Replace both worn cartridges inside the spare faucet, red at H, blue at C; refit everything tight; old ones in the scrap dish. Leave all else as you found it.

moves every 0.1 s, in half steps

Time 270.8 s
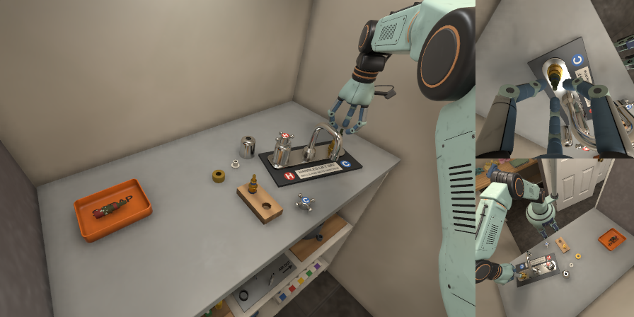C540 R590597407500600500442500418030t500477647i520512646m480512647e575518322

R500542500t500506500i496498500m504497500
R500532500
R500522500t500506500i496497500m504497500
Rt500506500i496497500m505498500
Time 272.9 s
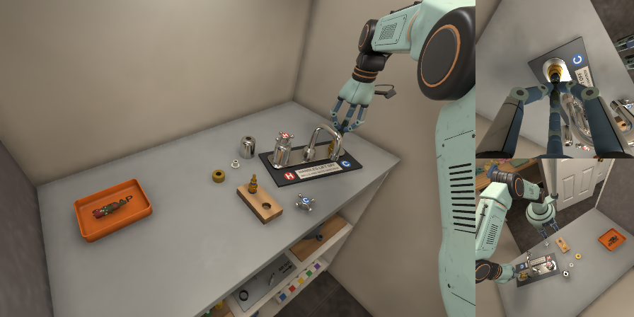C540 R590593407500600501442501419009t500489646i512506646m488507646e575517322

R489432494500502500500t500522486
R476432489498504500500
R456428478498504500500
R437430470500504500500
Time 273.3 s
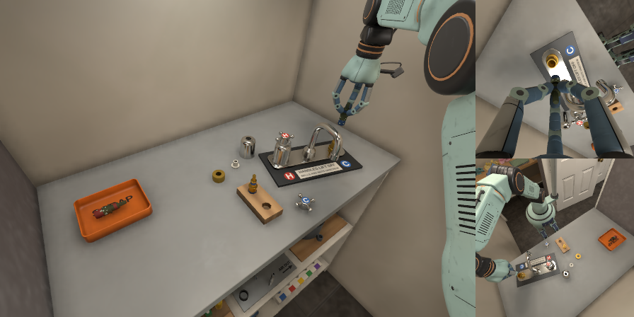C540 R584578405500600500440501420009t500489646i512507646m488507646e573513318

R422442463500504500500
R412458461500504500500
R405472457500504502500
R403480455498504502500
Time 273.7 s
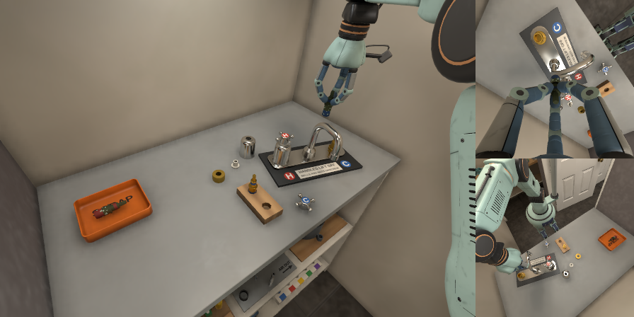C540 R565568396500600501437501422009t500489646i512507646m488507646e565506308

R403488455498504500500
R401494456500504500500
R401498456500504502500t500519489i475486482m525485482
R403502457500504502500t500521488i474485480m526484480
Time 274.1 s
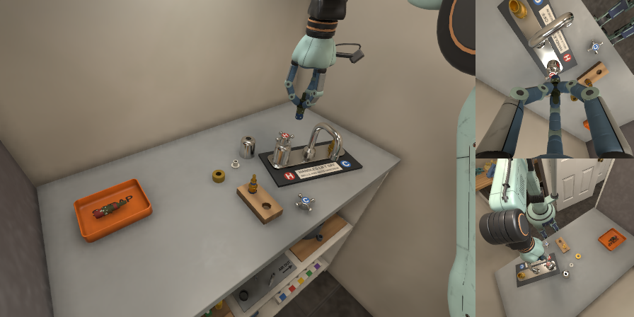C540 R544566386501600501435501424009t500489646i512507646m488507646e559502300

R403508457500504502500t500522487i473485479m527483479
R401510454500504502500
R401514454498504502500
R403516457498504500500
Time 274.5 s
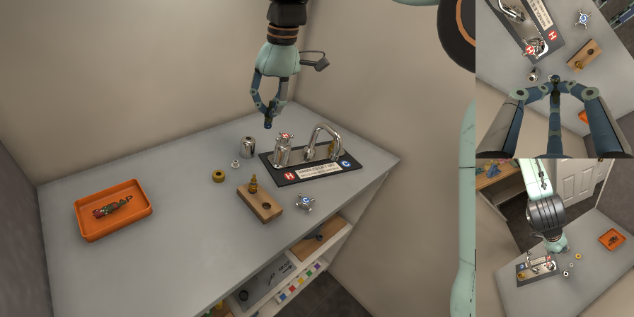C540 R523568377500600501433501426009t500489646i511507646m488507646e553500295

R405518457500504500500
R405518457500504502500t500520489i476486482m525485482
R405520457500504502500t500521487i474485480m527484480
R405524457500504502500t500522487i473484479m528484479
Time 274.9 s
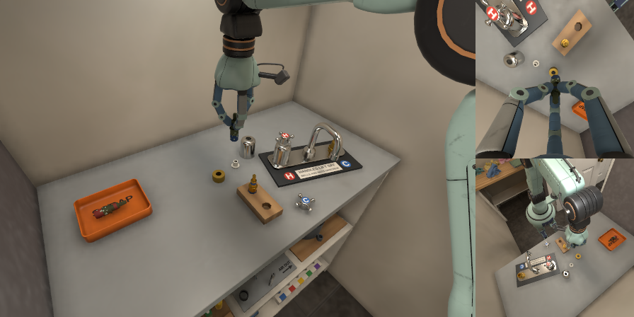C540 R502572367501600501430501428009t500489646i511507646m488507646e547501293

R405526457500504502500t500520489i475486482m525485482
R407526458500504502500t500521487i474485480m526484480
R407530458500506502500t500520489i475486482m525485482
R407532458t500521487i474485480m526484480
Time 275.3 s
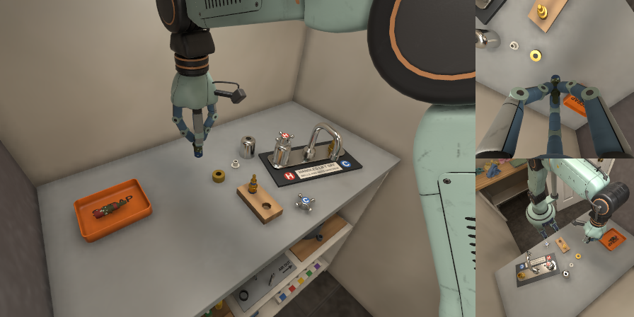C540 R481579358501600501428501431009t500489646i511507646m488507646e539504294

R407534458500504500500t500519489i476487483m524486483
R407536458500504500500t500518490i478488484m523487484
R408540460500504502500t500516491i480489486m520488486
R412542461500504502500i479488485m522487485
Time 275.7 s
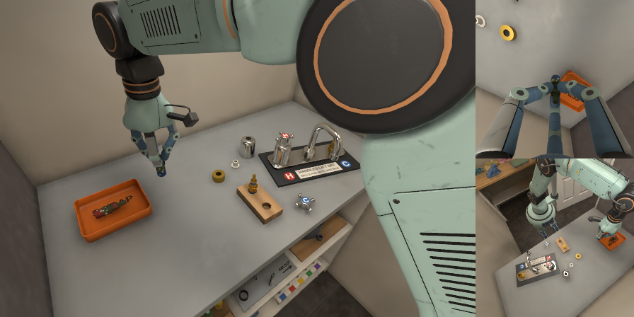C540 R461587348501600501426501433009t500489646i511507646m488507646e528511295

R418546464500504502500t500519489i476486483m524485483
R429548469500504502500t500518490i478487484m523486484
R455542480500504502500t500516491i480489486m520488486
R481530492t500518490i477487484m523486484
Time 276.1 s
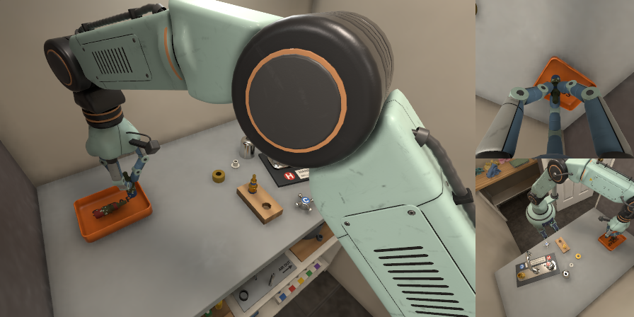C540 R446596342501600501424501435009t500489646i512507646m488507646e518519295

R497518497t500517491i479488486m521487486
R500510500t500516491i480489486m520488486
R500504500
hold
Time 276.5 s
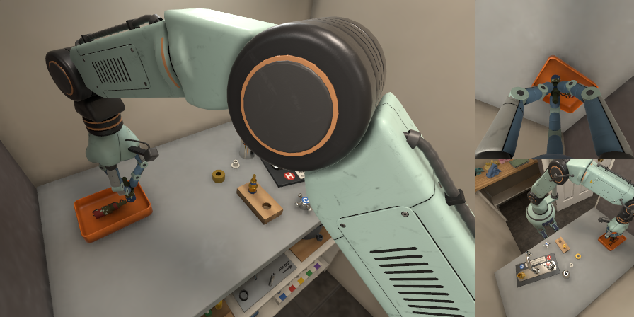C540 R445599341500600500424500435009t500489647i512507646m488507646e517520296

hold
hold
R500516500
R500532500498500500500
R500540502
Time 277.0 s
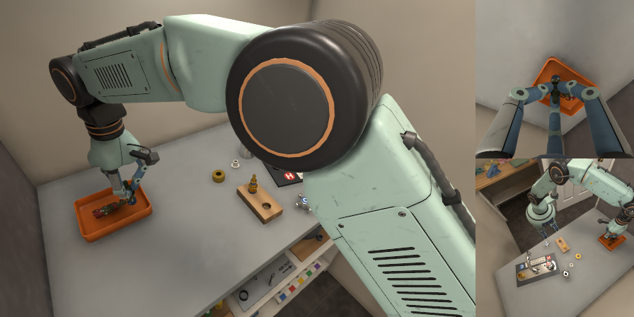C540 R445603341500600500424500435009t500489647i512507646m488507646e517521296

R500538502
R500530500
R500520498
R500510500
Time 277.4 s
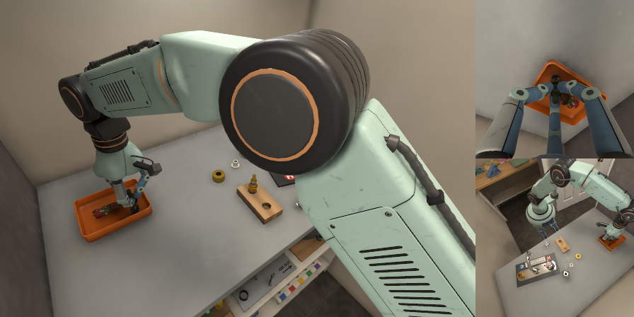C540 R445609341500600500424500435009t500489647i512507646m488507646e516522297

hold
Rt500518490i477487484m523486484
Rt500520488i475486481m525485482
Rt500522487i472484479m528483479
hold
Rt500517490i478488485m522487485
Rt500506497i492496496m508495496
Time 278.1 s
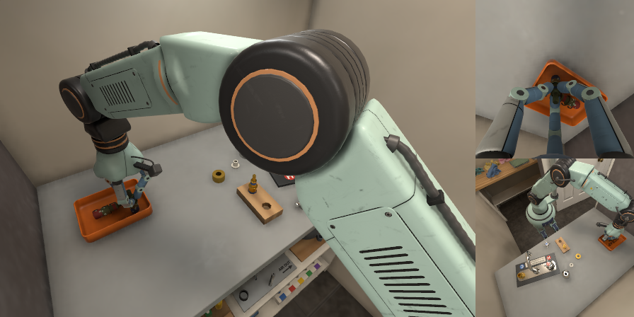C540 R445610341500600500424500435009t500489646i511507646m488507646e516522297

Rt500499500i501500500m499500500
Rt500497500i503501500m497501500
R500498500t500495500i504502500m496502500
R500480500t500491500i506504500m494504500
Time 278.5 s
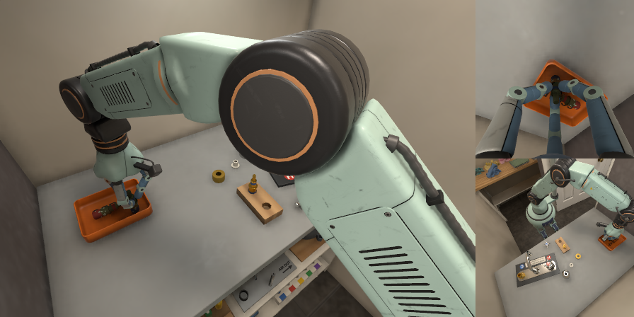C540 R445610341500600500424500435016t500486647i515508646m485508646e516522297

R500460500m496503500
R500448500t500496500i502502500m498501500
R506446499500498498500t500497500i502501500m498501500
R526448503500492500500
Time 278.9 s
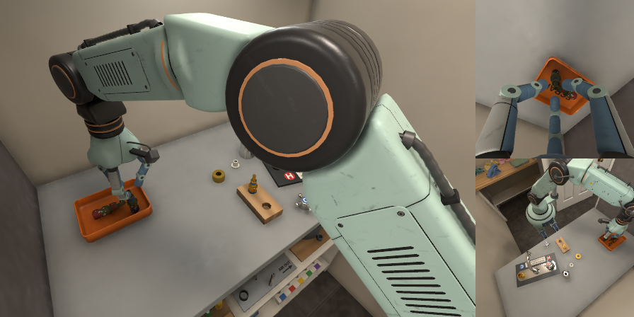C540 R445601341500600500424500435027t500479647i519511646m482511646e517520296

R549456510500488500500m498501500
R576462516500486500500
R592468520500486500500
R602472522500486500500
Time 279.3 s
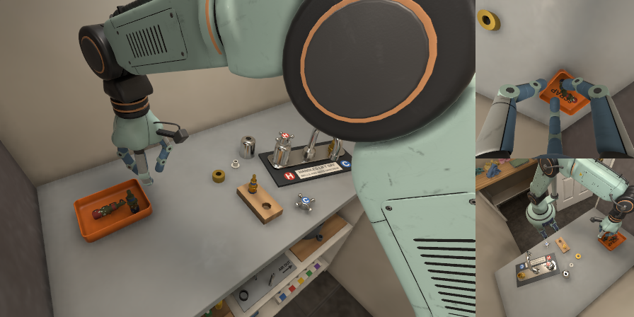C540 R461591345500600500431500428030t500477647i520511646m480512646e529510293

R602478520500486498500
R604482520500486498500
R604484522500486498500
R604488522500486498500
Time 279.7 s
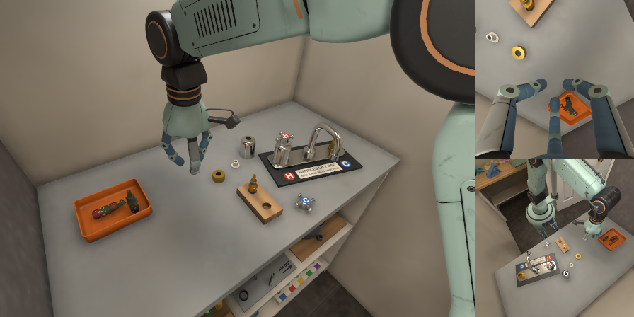C540 R483587349500600500439500421030t500477647i520511646m480512646e543501289

R602492522500486498500
R604496522500486498500
R604500522500486498500
R594508520500486500500
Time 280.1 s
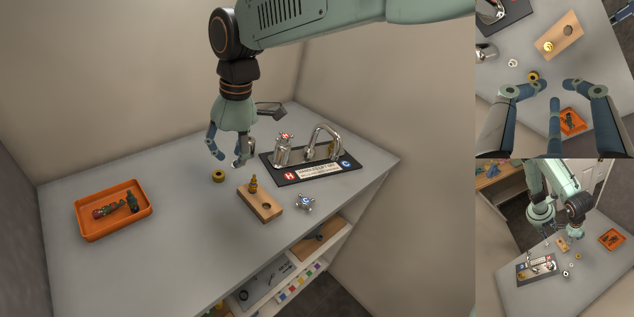C540 R506586354500600500448500415030t500477647i520511646m480512646e552496285

R578516517500486498500
R551522511500488498500
R523522505500492498500
R506516501
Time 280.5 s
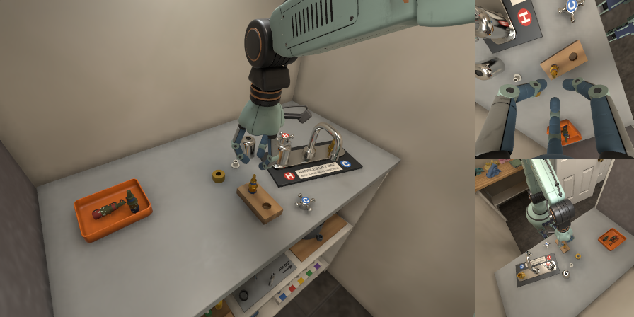C540 R518590357500600500455500411030t500477647i520511646m480512646e555495284

R500510500
hold
hold
hold
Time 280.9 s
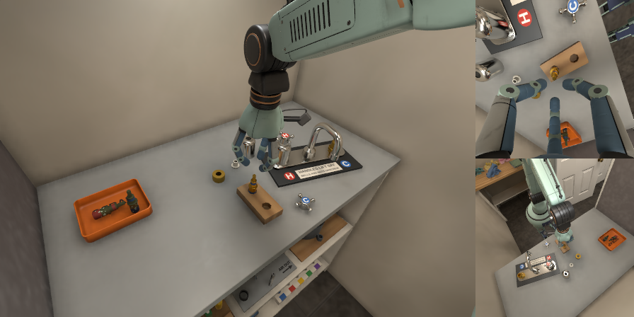C540 R518591357500600501456501410030t500477647i520511646m480512646e555495284

R500518500
R500538502498500502500
R500548502
R500552502
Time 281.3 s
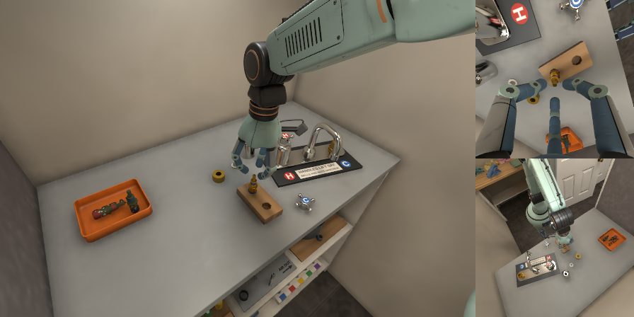C540 R518599357500600499456499410030t500477647i520511646m480512646e553497287

R500550500
R500544500t500505500i496498500m504497500
R500534500
R500522500t500505500
